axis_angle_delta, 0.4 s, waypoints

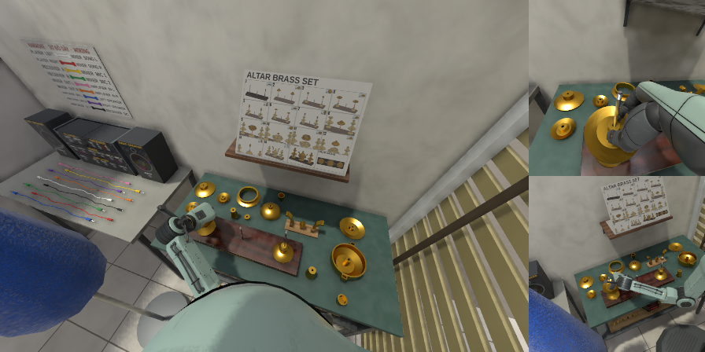R 623 169 152, 40 23 -88, 50 -87 0, 9, tips 20 37 148, 21 75 150, 8 54 75, -13 52 67. Base. Head -12 46. Camera 109 -18 902, 67 -15 -72, -21 -98 0

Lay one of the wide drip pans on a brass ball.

position: -0.1 0.1 -1.4; rotation: 0.82 -0.52 0.25 0.2; gripper: 0.0; thumb: 0.2 0.9 -0.2; index: 0.2 -1.1 -0.3; middle: 0.0 -0.1 0.1; ring: 0.0 -0.1 0.0
base: 0.0 0.0 0.0
